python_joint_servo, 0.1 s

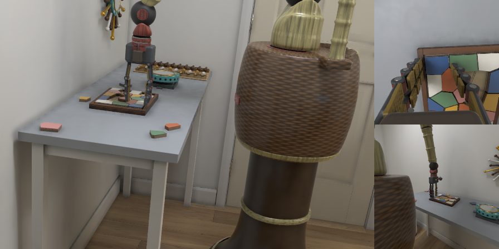R joints 7 27 40 93 0 19 -82, 535 -57 53, 0 0 -100, 97 -25 0, 54. Torso joints 309. Base. Camera 601 1467 457, -15 -94 -30, -99 13 10
arm.servo_j([0.114, 0.467, 0.705, 1.625, -0.005, 0.339, -1.426])
arm.gripper.move(0.054)
torso.move(0.309)
base.move(0.000, 0.000, 0.000)

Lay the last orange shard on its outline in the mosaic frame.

arm.servo_j([0.084, 0.430, 0.711, 1.660, -0.007, 0.335, -1.333])
arm.gripper.move(0.046)
